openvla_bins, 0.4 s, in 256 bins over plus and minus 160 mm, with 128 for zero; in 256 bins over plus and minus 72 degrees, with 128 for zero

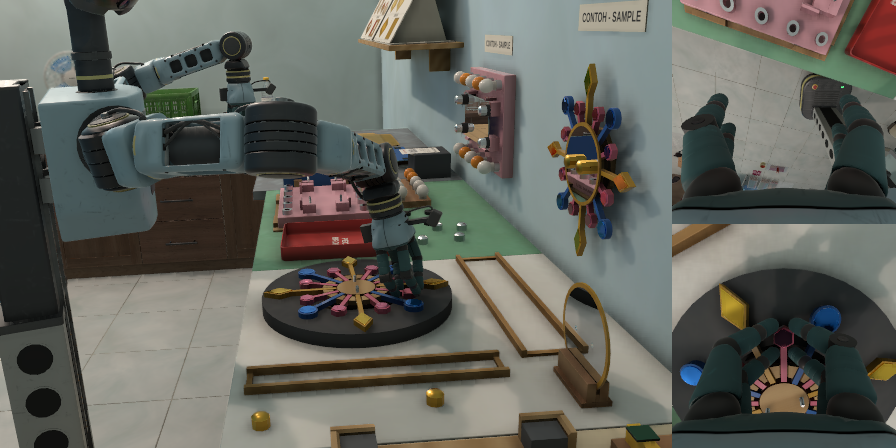R 124 109 1155, 27 94 20, -33 29 -90, 10, tips 18 -13 131, 19 13 131, -19 13 131, -19 -13 131. L -232 -219 1657, 4 96 29, 34 26 -91, 112, tips 19 66 131, 19 -66 131, -19 -66 131, -19 66 131. Base. Camera 488, -4 -96 -29

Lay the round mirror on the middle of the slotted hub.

127 125 127 128 128 128 24 128 128 128 128 128 128 128 128 128 128 128 128 128 128 128 128 128 128 255 128 128 128 128 128 128 128 128 128 128 128 128 128 128 128
